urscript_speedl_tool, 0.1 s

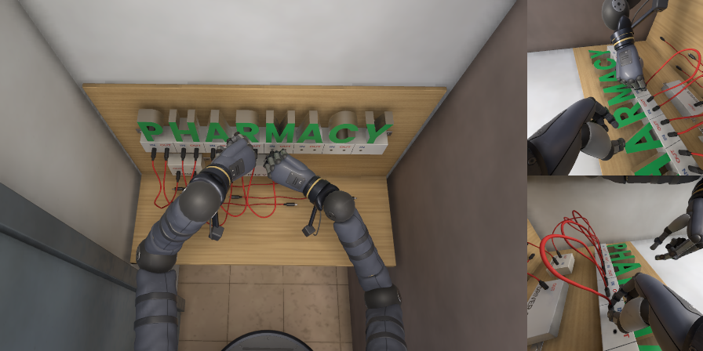R 28 985 458, -27 54 80, -87 -50 4, 0, tips 13 38 123, 19 57 126, 7 45 63, -10 43 56, -22 42 51. L -76 837 416, -32 57 75, -94 -10 -33, 10, tips 15 -29 125, 15 -65 125, 6 -43 74, -10 -40 66, -22 -39 60. Base. Camera 1287, 0 92 39, 100 0 0

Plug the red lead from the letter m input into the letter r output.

speedl(in_tool([-0.009, -0.001, 0.014, 0.00, 0.00, 0.00]), a=5) # right
rq_move(254) # right
set_thumb([0.012, 0.001, -0.003]) # right
set_index([0.000, 0.000, 0.000]) # right
set_middle([0.000, 0.000, 0.000]) # right
set_ring([0.000, 0.000, 0.000]) # right
set_little([0.000, 0.000, 0.000]) # right
speedl(in_tool([0.000, 0.000, 0.000, 0.00, 0.00, 0.00]), a=5) # left
rq_move(228) # left
set_thumb([0.000, 0.000, 0.000]) # left
set_index([0.000, 0.000, 0.000]) # left
set_middle([0.000, 0.000, 0.000]) # left
set_ring([0.000, 0.000, 0.000]) # left
set_little([0.000, 0.000, 0.000]) # left
set_base([0.000, 0.000, 0.00])
